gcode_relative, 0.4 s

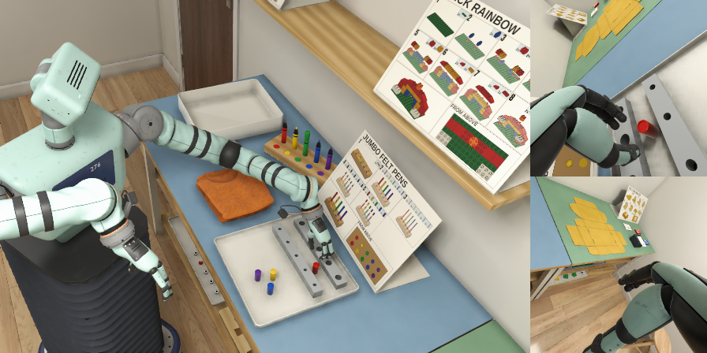R 478 -144 1187, 0 0 -100, 100 0 0, 81, tips 13 -10 103, 18 89 104, 3 90 105. L 591 385 858, -1 0 -100, -97 23 1, 31, tips 12 -18 104, 18 -61 105, 3 -61 105. Base. Camera 1005 -553 2064, -41 62 -67, 81 58 5

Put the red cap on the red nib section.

T1 G91 G1 X-0.1 Y-0.3 Z0.0
T2 G91 G1 X7.0 Y-10.1 Z-13.9 A0.1 B-0.2 C-0.2 S31.3
